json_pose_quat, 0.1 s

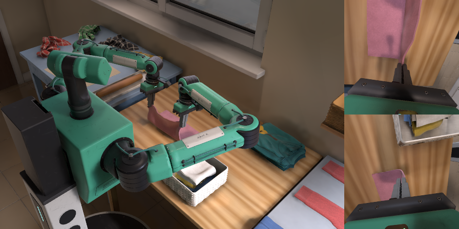R 507 -36 120, -15 0 -99, -99 0 15, 3. L 503 186 122, -14 0 -99, -99 1 14, 3. Base. Camera -336 -861 1114, 54 57 -62, 73 -69 0
{"right": {"position": [0.507, -0.036, 0.120], "rotation": [0.050, 0.704, -0.706, -0.053], "gripper": 0.003}, "left": {"position": [0.503, 0.186, 0.122], "rotation": [0.052, 0.702, -0.709, -0.049], "gripper": 0.003}, "base": [0.000, 0.000, 0.000]}

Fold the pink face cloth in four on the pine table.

{"right": {"position": [0.521, -0.037, 0.114], "rotation": [0.068, 0.703, -0.705, -0.067], "gripper": 0.000}, "left": {"position": [0.514, 0.188, 0.116], "rotation": [0.064, 0.701, -0.708, -0.064], "gripper": 0.000}}
